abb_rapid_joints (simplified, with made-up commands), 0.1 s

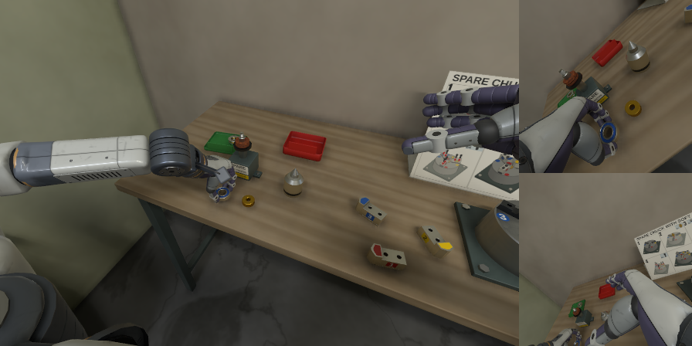R joints 75 42 -33 141 -118 84 -58, 421 -43 1183, 21 88 -42, 97 -22 1, 96, tips 15 -12 123, 21 106 124, 4 106 125, -13 107 122, -28 104 102. L joints 79 80 -86 131 54 -62 56, 464 298 869, 0 0 -100, -100 7 0, 33, tips 15 -21 124, 24 -70 126, 6 -69 125, -10 -43 56, -22 -42 51. Torso joints 601. Camera 126 35 1319, 67 31 -68, 42 -91 0
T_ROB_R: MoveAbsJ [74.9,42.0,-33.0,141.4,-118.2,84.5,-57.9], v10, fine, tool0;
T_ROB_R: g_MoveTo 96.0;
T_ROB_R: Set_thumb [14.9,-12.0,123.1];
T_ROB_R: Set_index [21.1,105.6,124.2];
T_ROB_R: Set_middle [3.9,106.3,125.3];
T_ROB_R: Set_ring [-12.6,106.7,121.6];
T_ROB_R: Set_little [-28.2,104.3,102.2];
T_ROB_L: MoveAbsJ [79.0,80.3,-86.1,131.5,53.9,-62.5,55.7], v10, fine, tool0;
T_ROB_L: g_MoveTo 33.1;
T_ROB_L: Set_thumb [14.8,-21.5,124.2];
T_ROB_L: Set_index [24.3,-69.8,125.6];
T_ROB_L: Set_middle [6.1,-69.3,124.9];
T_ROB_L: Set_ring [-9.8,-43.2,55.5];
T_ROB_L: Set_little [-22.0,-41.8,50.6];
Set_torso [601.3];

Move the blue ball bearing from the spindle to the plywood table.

T_ROB_L: MoveAbsJ [77.4,80.1,-86.9,131.1,51.7,-61.2,56.6], v100, fine, tool0;
T_ROB_L: g_MoveTo 17.8;
T_ROB_L: Set_thumb [16.8,-46.5,117.2];
T_ROB_L: Set_index [22.3,-55.8,121.6];
T_ROB_L: Set_middle [6.1,-58.3,120.9];
T_ROB_L: Set_ring [-9.9,-43.4,55.3];
T_ROB_L: Set_little [-21.6,-41.9,50.6];
